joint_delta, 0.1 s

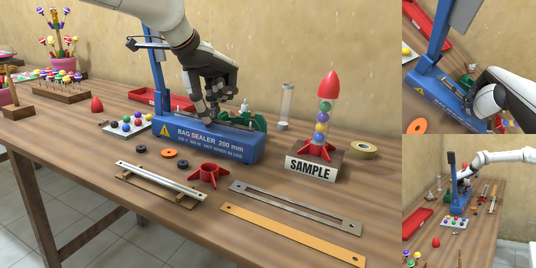R joints 30 12 92 0 44 -49, 645 -298 84, -1 -21 -98, 100 -5 0, 0, tips 22 52 177, 23 83 178, 9 62 93, -13 58 84, -29 55 77. Torso joints 262. Base. Camera 59 -600 344, 79 45 -42, 49 -87 0

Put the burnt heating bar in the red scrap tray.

R499499495492507507500t502516495i502486496m500500500r500500499l501500500 B500500500
